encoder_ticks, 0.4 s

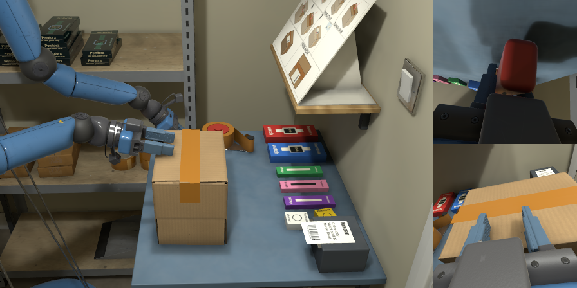R joints -50 -4 86 -80 -50 90, 503 30 215, 98 -1 -22, -1 -100 0, 50. L joints 23 5 61 34 -30 132, 548 349 25, 68 -1 -73, 1 100 -1, 26. Torso joints 844. Base. Camera 569 -975 834, 5 85 -53, 100 -5 1
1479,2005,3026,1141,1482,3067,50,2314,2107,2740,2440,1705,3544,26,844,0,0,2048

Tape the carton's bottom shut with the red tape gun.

1484,1996,3075,1196,1473,3005,70,2311,2106,2743,2425,1705,3556,63,844,0,0,2048
